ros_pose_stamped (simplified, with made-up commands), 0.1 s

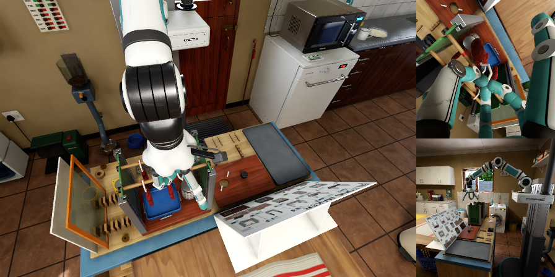R 689 -68 342, -10 5 -99, 4 -100 -6, 1, tips 0 -8 132, 95 -31 142, 6 7 133, -5 7 133, -101 -33 140. Base. Camera 940 -98 757, -60 25 -76, 35 94 4
pose: {position: {x: 0.6892, y: -0.0676, z: 0.3418}, orientation: {x: -0.998, y: -0.021, z: 0.051, w: 0.028}}
gripper: {position: 0.0015}
thumb: {thumb_x: 0.0000, thumb_y: -0.0079, thumb_z: 0.1323}
index: {index_x: 0.0954, index_y: -0.0308, index_z: 0.1417}
middle: {middle_x: 0.0056, middle_y: 0.0075, middle_z: 0.1333}
ring: {ring_x: -0.0053, ring_y: 0.0072, ring_z: 0.1329}
little: {little_x: -0.1006, little_y: -0.0326, little_z: 0.1395}
base: {forward: 0.0000, left: 0.0000, turn_left: 0.000}

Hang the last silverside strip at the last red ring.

pose: {position: {x: 0.6853, y: -0.0677, z: 0.3178}, orientation: {x: -0.998, y: -0.021, z: 0.049, w: 0.028}}
gripper: {position: 0.0006}
thumb: {thumb_x: 0.0000, thumb_y: -0.0031, thumb_z: 0.1278}
index: {index_x: 0.0914, index_y: -0.0298, index_z: 0.1437}
middle: {middle_x: 0.0036, middle_y: 0.0055, middle_z: 0.1313}
ring: {ring_x: -0.0043, ring_y: 0.0052, ring_z: 0.1319}
little: {little_x: -0.1016, little_y: -0.0336, little_z: 0.1385}
